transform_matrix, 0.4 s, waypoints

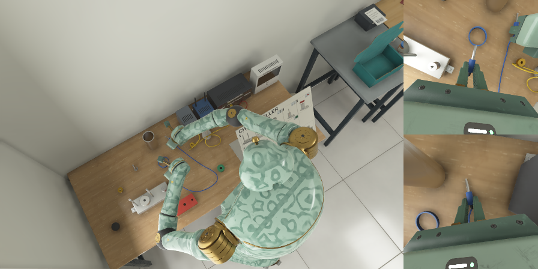R 581 -6 16, 38 5 -92, 14 -99 0, 12. L 445 116 91, 36 1 -93, 0 -100 -1, 12. Base. Camera -19 295 1624, 29 -25 -92, -73 -68 -5
right matrix: 0.913 0.139 0.385 0.581 0.130 -0.990 0.050 -0.006 0.388 0.004 -0.922 0.016; gripper: 0.012
left matrix: 0.934 0.003 0.358 0.445 0.001 -1.000 0.008 0.116 0.358 -0.007 -0.934 0.091; gripper: 0.012
base: 0.000 0.000 0.000

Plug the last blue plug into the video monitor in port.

right matrix: 0.914 0.157 0.374 0.584 0.122 -0.986 0.116 -0.012 0.386 -0.060 -0.920 0.162; gripper: 0.000
left matrix: 0.937 0.165 0.308 0.422 0.159 -0.986 0.045 0.179 0.311 0.006 -0.950 0.239; gripper: 0.000
